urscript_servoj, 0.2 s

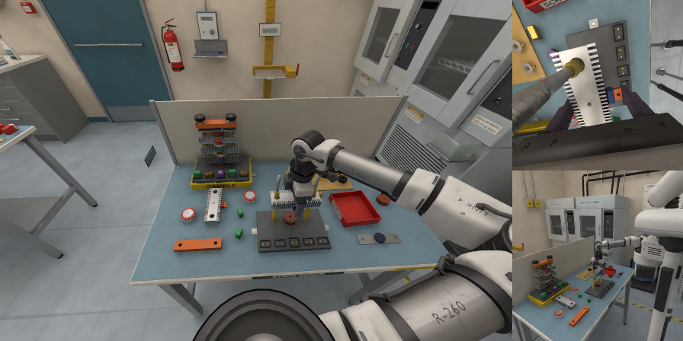R joints 74 102 -90 122 -80 84 129, 638 -84 147, 0 0 -100, -99 -15 0, 81. Torso joints 669. Base. Camera 252 8 645, 72 7 -69, 9 -100 0
servoj([1.2860, 1.7820, -1.5710, 2.1363, -1.3905, 1.4583, 2.2564])
rq_move(68)
set_torso([0.669])
set_base([0.000, 0.000, 0.0000])

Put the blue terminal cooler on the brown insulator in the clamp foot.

servoj([1.2755, 1.7419, -1.6526, 2.1456, -1.4708, 1.4079, 2.2721])
rq_move(98)
set_base([0.000, 0.000, 0.0001])
